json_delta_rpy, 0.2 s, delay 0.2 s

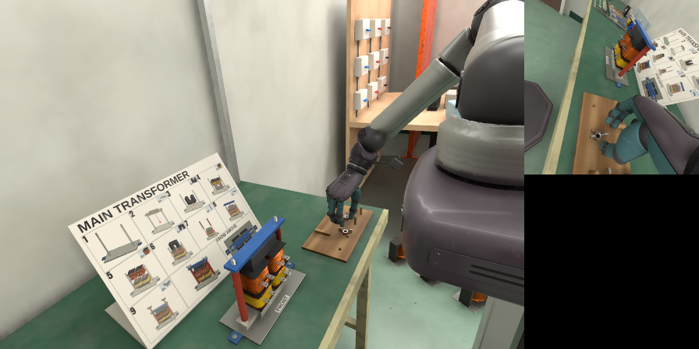R 335 -202 63, 0 0 -100, 42 91 0, 29, tips 15 25 125, 24 69 126, 6 69 125, -10 40 67, -22 39 60. Base. Camera 111 461 539, 55 -73 -42, -82 -55 -12

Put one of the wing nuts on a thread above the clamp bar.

{"arm": {"position": {"x": -0.4, "y": -0.3, "z": -11.9}}}
